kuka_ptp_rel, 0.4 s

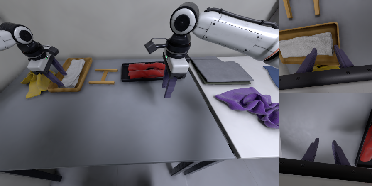R joints 91 29 -82 93 92 -98 -27, 475 -112 119, 0 0 -100, 100 4 0, 46. L joints 94 51 -99 66 91 -72 -71, 615 414 62, 24 1 -97, -97 -5 -24, 60. Torso joints 278. Base. Head 0 48. Camera 149 0 465, 67 0 -74, 0 -100 0

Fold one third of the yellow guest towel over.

L: PTP_REL {A1 3.75, A2 0.39, A3 1.60, A4 -1.94, A5 1.49, A6 -7.81, A7 2.35}
